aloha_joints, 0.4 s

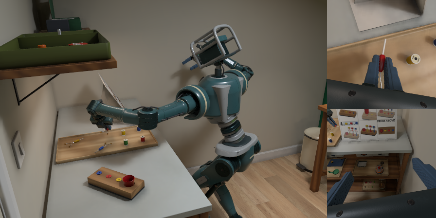R joints 65 79 -33 106 -51 66 -42, 447 -269 1109, 43 80 -42, 90 -41 16, 110. L joints 50 96 -49 85 -51 77 -72, 405 500 913, 33 -52 -79, -85 -52 -1, 11. Torso joints 274. Base. Camera -760 1295 1536, 64 -68 -36, -74 -67 -4
[0.868, 1.676, -0.857, 1.484, -0.882, 1.350, -1.258, 0.10, 1.137, 1.374, -0.582, 1.858, -0.883, 1.150, -0.733, 1.00, 0.274, 0.000, 0.000, 0.000]

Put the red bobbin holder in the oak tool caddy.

[0.871, 1.676, -0.849, 1.482, -0.884, 1.361, -1.252, 0.00, 1.137, 1.374, -0.582, 1.858, -0.883, 1.150, -0.733, 1.00, 0.274, 0.000, 0.000, 0.000]
